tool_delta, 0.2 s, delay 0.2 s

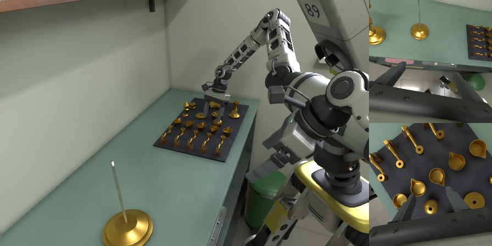R 108 591 1031, -26 93 -26, -71 0 70, 70. L 149 338 410, -50 82 28, 50 0 87, 110. Base. Camera 665, -2 52 86, 100 3 0

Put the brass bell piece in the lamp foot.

R478501488475508555500 L500500500 B500500500
